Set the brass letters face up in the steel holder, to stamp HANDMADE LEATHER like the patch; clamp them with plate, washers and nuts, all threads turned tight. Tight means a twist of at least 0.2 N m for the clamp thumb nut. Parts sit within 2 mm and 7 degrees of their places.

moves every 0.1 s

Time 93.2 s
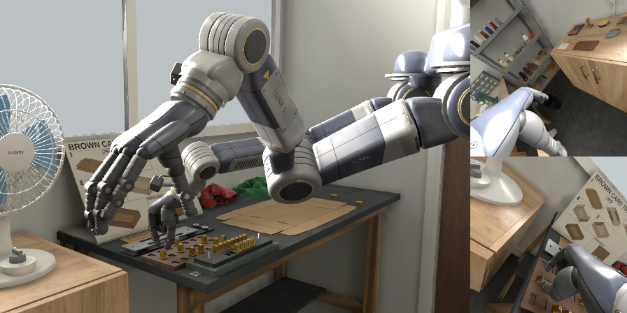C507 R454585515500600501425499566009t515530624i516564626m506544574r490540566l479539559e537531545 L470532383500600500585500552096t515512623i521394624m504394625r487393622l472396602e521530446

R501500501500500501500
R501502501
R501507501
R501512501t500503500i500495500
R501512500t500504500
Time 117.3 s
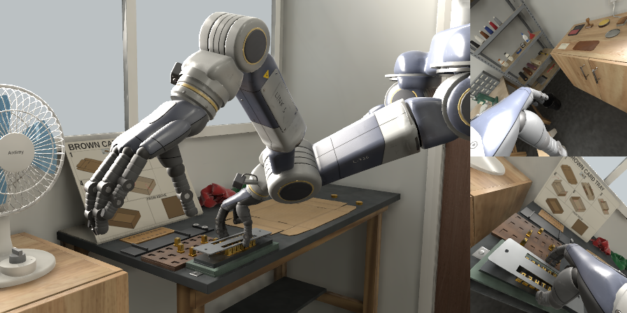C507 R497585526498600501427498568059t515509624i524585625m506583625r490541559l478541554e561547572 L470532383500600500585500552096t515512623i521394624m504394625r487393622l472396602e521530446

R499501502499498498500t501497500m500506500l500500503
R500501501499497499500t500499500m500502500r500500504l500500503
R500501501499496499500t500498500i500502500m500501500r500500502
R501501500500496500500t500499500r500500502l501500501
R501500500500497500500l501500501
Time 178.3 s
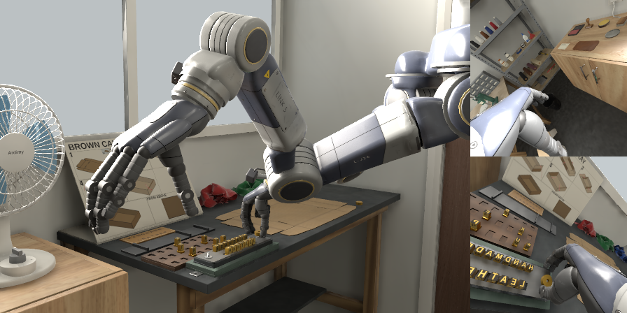C507 R510586545500600500439500579031t513522625i523568625m506569626r490540566l478539559e577547583 L470532383500600500585500552096t515512623i521394624m504394625r487393622l472396602e521529446

R493501482t504505499e482499491
R504501481t501502500
R511500488
R510500500t499499500
R510501508m500499499
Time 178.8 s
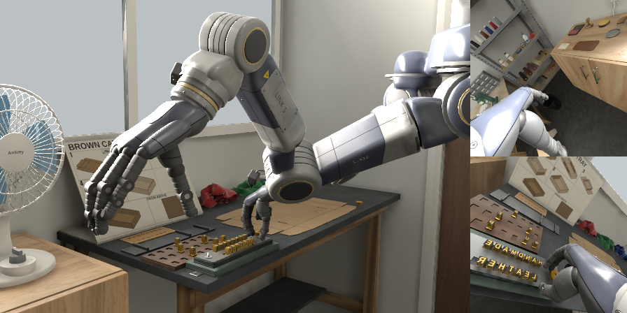C507 R511586540500600500439500579030t515525624i523568625m507572626r490540566l478539559e573548580 L470532383500600500585500552096t515512623i521394624m504394625r487393622l472396602e521529446

R513502510m499497499
R515501510
R515501509m499492498
R515501506m499492498
R515502503m500494498
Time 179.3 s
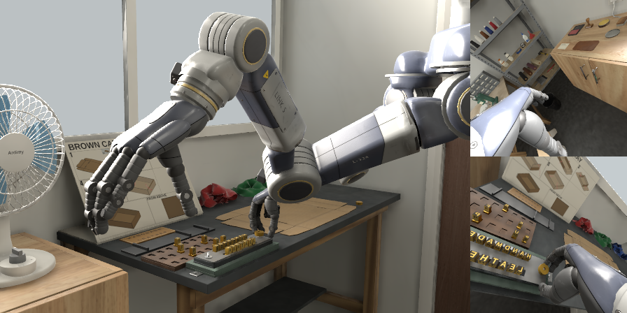C507 R517586545500600500439499580032t515525624i524575626m506567625r490540566l478539559e580548584 L470532383500600500585500552096t515512623i521394624m504394625r487393622l472396602e521529446

R510502504i499492499m501500500
R502501508i499490499m500502501e505495506
R493501510i499491498m500503501e500494506
R486501509i499494498e495496502
R483500503i500501500e489497498
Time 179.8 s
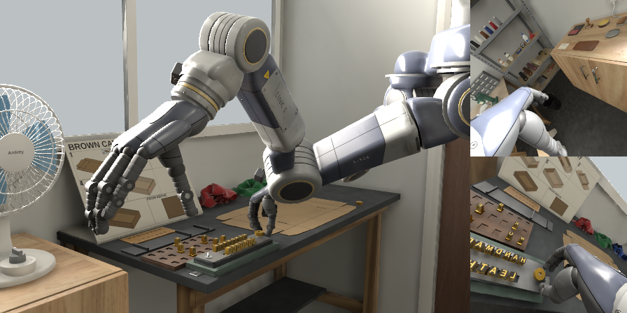C507 R514586549500600500439500580027t515524624i523565624m506569625r490540566l478539559e582547586 L470532383500600500585500552096t515512623i521394624m504394625r487393622l472396602e521530446

R484500495i501503501e484498495
R486501488i501504501
R487500484t504504500
R493500482t504506500
R504501481t501503500
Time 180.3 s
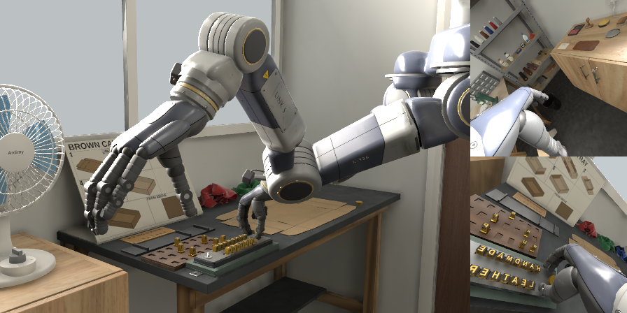C507 R509586541500600500439500580028t515525624i524569625m506569625r490540566l478539559e573547581 L469532383500600500585500552096t515512623i521394624m504394625r487393622l472396602e521530446

R511501487t500501500
R511501499t500499500
R510501508
R513501511m499497499e513497509
R513501508m498495499e511498508
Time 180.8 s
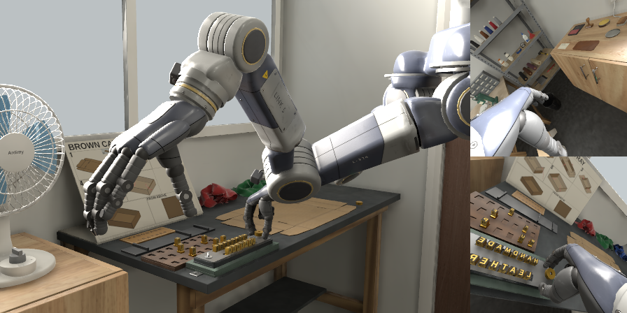C507 R514586542500600500439499579032t515525624i524569625m507575627r490540566l478539559e576548582 L469532383500600500585500552096t515512623i521394624m504394625r487393622l472396602e521529446

R509502503m498492498e505500504
Rm499491498
Ri499497500m500491498
Ri499496500m500491497
Ri499496500m500490497
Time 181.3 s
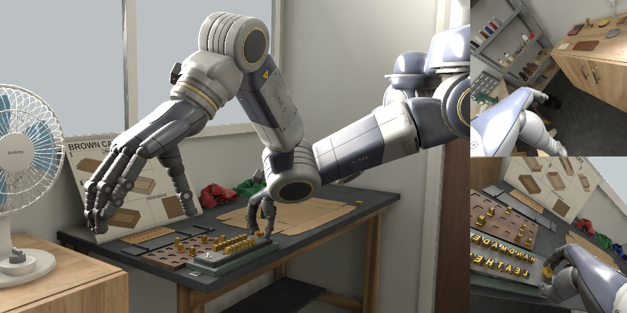C507 R514586543500600501440499580032t515525624i524571626m506572626r490540566l478539559e577548583 L469532383500600500585500552096t515512623i521394624m504394625r487393622l472396602e521530446

R503501498i499495499
R505501500m500490497
R509501503i499495499m500490497
R513501504i498494499m500490497
R515501502
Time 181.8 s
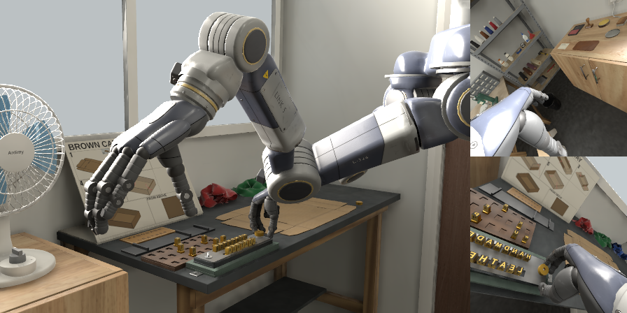C507 R517586545500600500440499580028t515525624i524574626m506562623r490540566l478539559e580548585 L470532383500600500585500552096t515512623i521394624m504394625r487393622l472396602e521530446

R511501503i498490498m500501500
R502502507i499489498m500506502
R493501509i500490498m500507502
R486501508
R483501503i500501500
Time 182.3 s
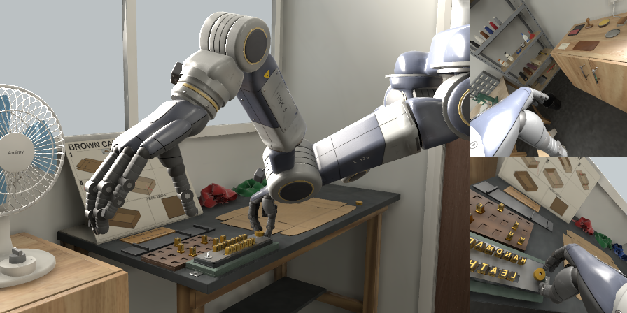C507 R514586548500600500439500580025t515525624i523562624m506568625r490540566l478539559e582547586 L470532383500600500585500552096t515512623i521394624m504394625r487393622l472396602e521530446

R484500496i501505501e484496496
R486500489i501506501e481497493
R487500484t504504500e480500490
R493501481t504506499e483502489
R504501480t501502500
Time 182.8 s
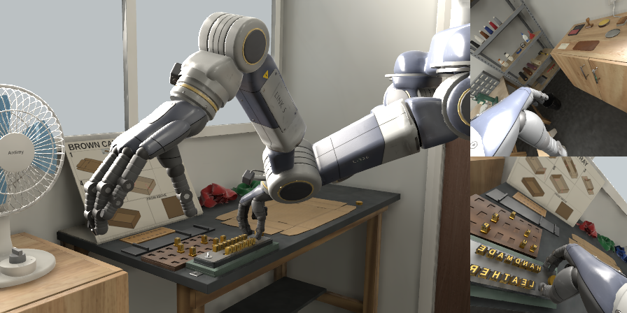C507 R509586541500600500439500579028t516525624i524568625m506569625r490540566l478539559e572547582 L469532383500600500585500552096t515512623i521394624m504394625r487393622l472396602e521529446

R511500487
R511501500
R510501509t499500500
R513501511
R515502510m499495499
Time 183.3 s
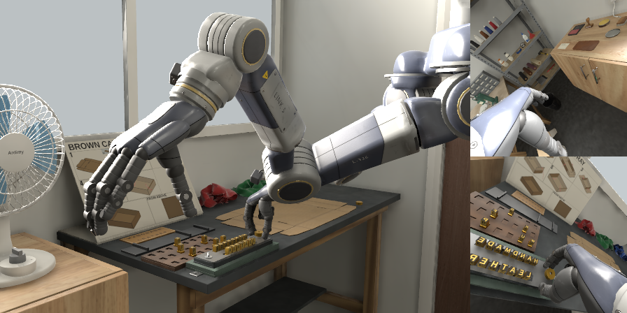C507 R514586542500600500439499579032t515525624i524569625m507575627r490540566l478539559e576548582 L469532383500600500585500552096t515512623i521394624m504394625r487393622l472396602e521529446

R515502508m499492498
R514501506m499492498
R514501504m499494498
R511501504i498492499m500499500
R502501508i498490499m500502501e505495506
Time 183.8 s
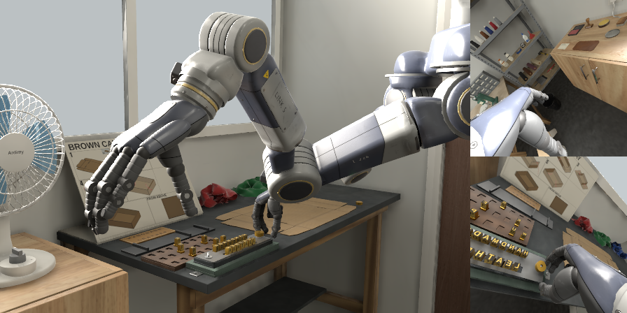C507 R519586546500600500439500580029t515525624i524573626m506566625r490540566l478539559e582548585 L470532383500600500585500552096t515512623i521394624m504394625r487393622l472396602e521529446

R493501510i498490499m500503501e500494506
R486501508e495496502
R483501503i500501500e489497498
R484500495i501504500
R486500488t502501500
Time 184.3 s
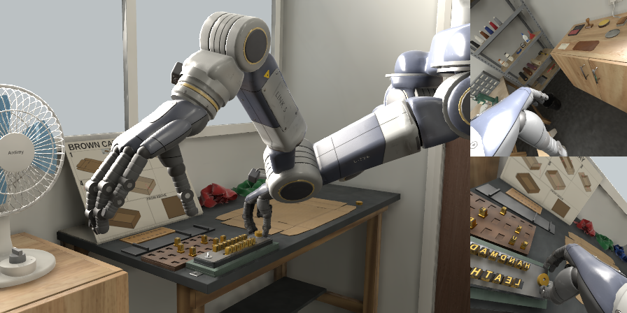C507 R511586547501600500439500579032t511521625i523568625m506569625r490540566l478539559e578546585 L470532383500600500585500552096t515512623i521394624m504394625r487393622l472396602e521529446

R487501484t504504500
R493501482t505505499
R504501481t501502499
R511500487
R511500500t499499500e505500504
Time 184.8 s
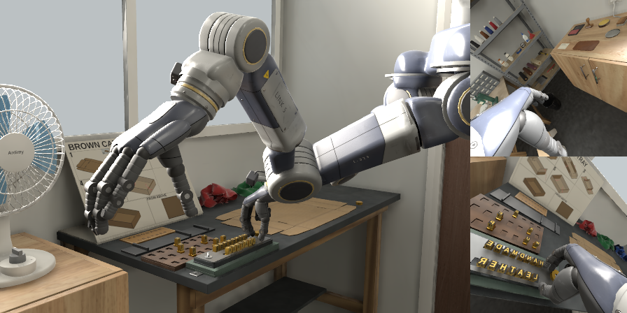C507 R511586539500600500439500579030t516525624i524569625m506571626r490540566l478539559e572548580 L470532383500600500585500552096t515512623i521394624m504394625r487393622l472396602e521529446

R510501508e510498509
R513502511e513499508
R515501510m499494498e515500508
R515501508m499492498e514500507
R514501506m500492498e513500506
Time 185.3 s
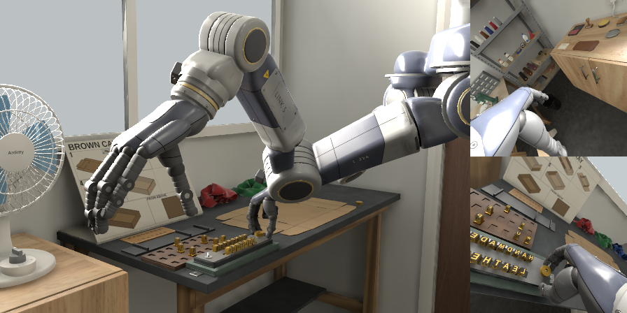C507 R516586544499600500439499579032t515525624i525574626m506569625r490540566l478539559e579548584 L470532383500600500585500552096t515512623i521394624m504394625r487393622l472396602e521529446

R514501504i499495500m500494499e511500505
R511502504i498492499m500499500
R502502508i498490499m500502501
R493501510i498491499m500503501
R486500508i499494499
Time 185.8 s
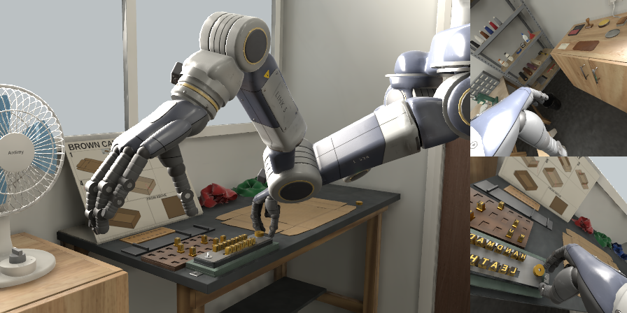C507 R517587548500600500439500580027t515525624i523566625m506568625r490540566l478539559e583547586 L470532383500600500585500552096t515512623i521394624m504394625r487393622l472396602e521529446

R483500503i500501500
R484501495i501503500
R486501488i501504500
R487500484t504505500e480499491
R493500482t504506500e482499491
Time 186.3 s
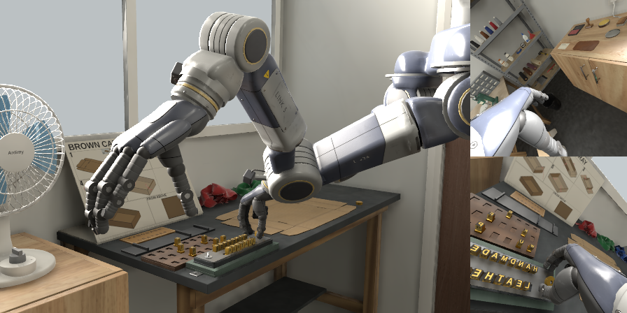C507 R508586543500600500439500579029t515524624i524569625m506568625r490540566l478539559e574547583 L470532383500600500585500552096t515512623i521394624m504394625r487393622l472396602e521529446

R504501481t501502500e490503492
R511501487e498504495
R511501500t499499500e506502502
R510501508e511500507
R513501511
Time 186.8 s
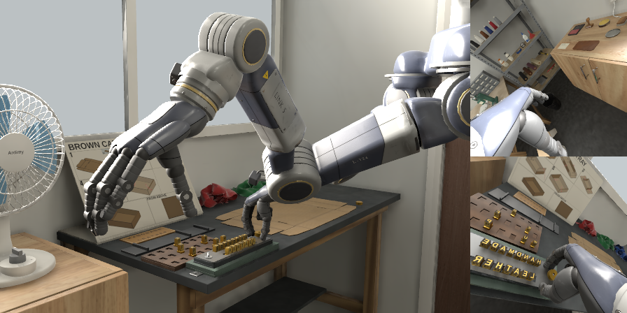C507 R512586541500600500439500579031t515525624i524569625m508574627r490540566l478539559e574548582 L469532383500600500585500552096t515512623i521394624m504394625r487393622l472396602e521529446

R515501510m498495498
R515501508m498492497
R514501506m499492497
R514502504i499494500m500495499
R511502504i498492499m501500501
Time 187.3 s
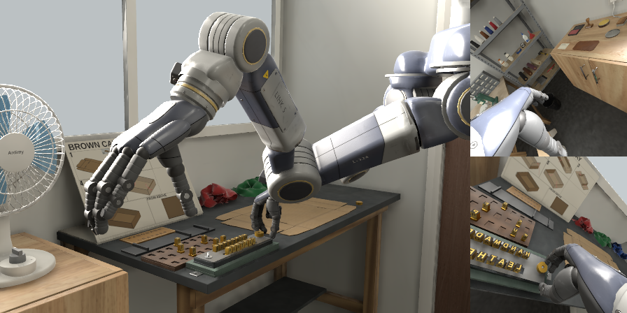C507 R519587545500600500440499580030t515525624i525575626m506566624r490540566l478539559e581548585 L470532383500600500585500552096t515512623i521394624m504394625r487393622l472396602e521529446

R502501508i498490499m501502501
R493501510i499491499
R486501508
R483501503i500501500m500501500e488495499
R484500495i500503500e483496496
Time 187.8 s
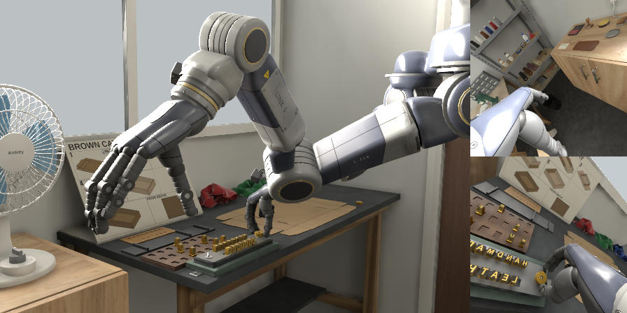C507 R513587548501600500439500579030t512522625i523566625m507569625r490540566l478539559e580546586 L470532383500600500585500552096t515512623i521394624m504394625r487393622l472396602e521529446

R486500488e481500492
R487500484t504504500i501502500e481502490
R493500482t504505499e483502489
R504501481t501502500e490504491
R511501487e498504495
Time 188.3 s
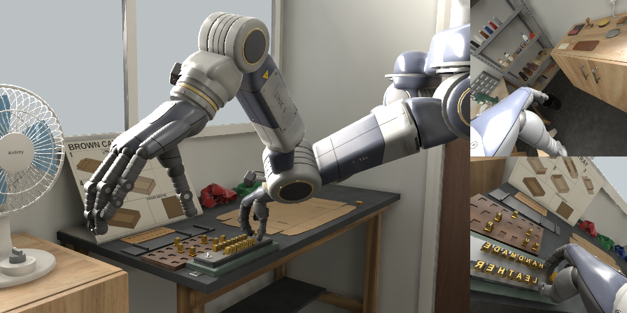C507 R510587539500600500439500579028t515525624i524569625m507569625r490540566l478539559e572547581 L470532383500600500585500552096t515512623i521394624m504394625r487393622l472396602e521530446

R511501499e506501502
R510501508
R512501511m499497500
R513501508
R509501503m498492498
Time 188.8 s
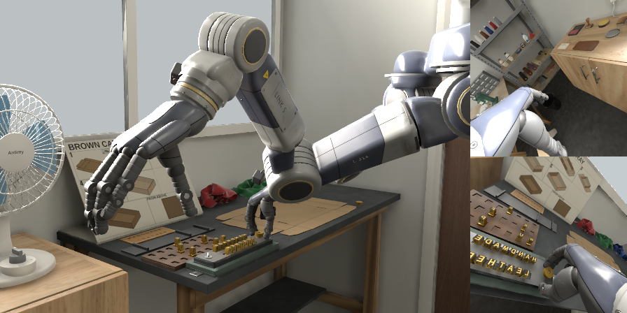C507 R514586543500600500439499579032t515525625i525571626m507574627r490540566l478539559e576547583 L470532383500600500585500552096t515512623i521394624m504394625r487393622l472396602e521529446

Ri499499500m498491498
Rm499491498
Ri499496500m499490497
Rm500490497
Ri499495499m500490497
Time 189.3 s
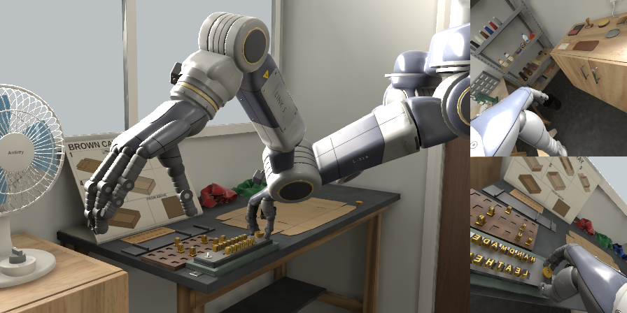C507 R514586543500600501440499580031t515525625i524571626m505572626r490540566l478539559e577547583 L469532383500600500585500552096t515512623i521394624m504394625r487393622l472396602e521529446

Rm500490497
Ri499494499m500490496
Rm500489496
R504501498
R508501501i498494499
R512501504m501489496
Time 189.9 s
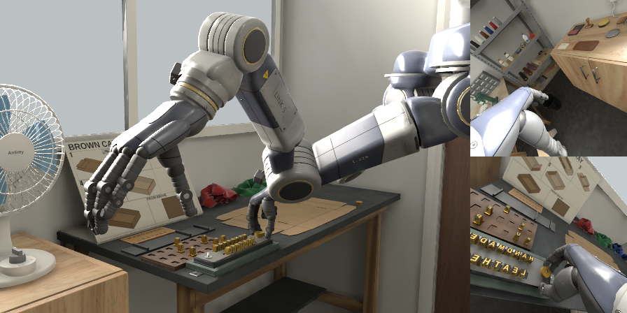C507 R515586544500600501440499580029t515525625i524573626m506565624r490540566l478539559e578547584 L469532383500600500585500552096t515512623i521394624m504394625r487393622l472396602e521529446

R515501503i498492498
R514502501i498490498m501499500
R506502505i499489498m500507503
R496501509i500490498m500508503
R488501509i500493498m500506502
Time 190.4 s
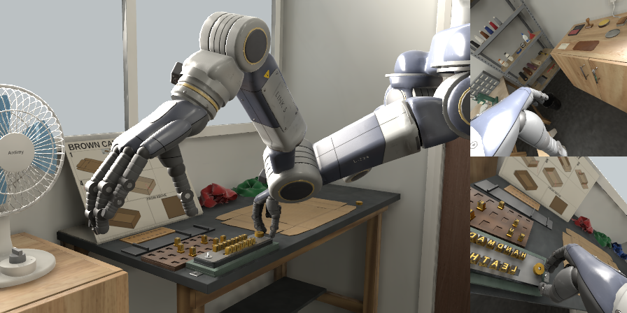C507 R517587548500600500439500580025t515525625i523563624m507567625r490540566l478539559e583547586 L470532383500600500585500552096t515512623i521394624m504394625r487393622l472396602e521529446

R483501505i500499500e490495501
R483500498i501505501e484496498
R485500491i501506502e482499493
R487500485i501505501e481501490
R490501482t506505499e482502489
